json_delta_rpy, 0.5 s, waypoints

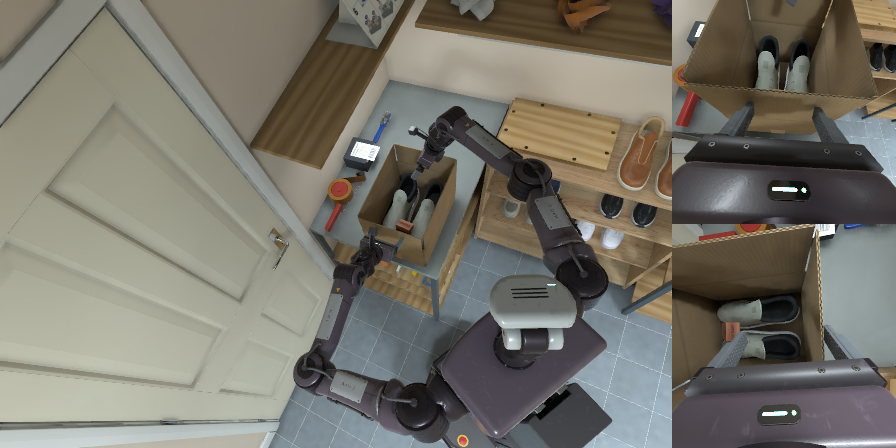R 717 -296 1104, 31 22 -93, 47 -88 -5, 110. L 576 -31 1087, 36 -67 -64, -88 -48 0, 85. Base. Camera 46 197 2394, 47 -8 -88, -56 -79 -23

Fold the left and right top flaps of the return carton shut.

{"right": {"position": {"x": -24.7, "y": 42.8, "z": -10.5}, "rotation": {"roll": 0.0, "pitch": 0.1, "yaw": 0.0}}, "left": {"position": {"x": 23.5, "y": -45.0, "z": -9.7}}}
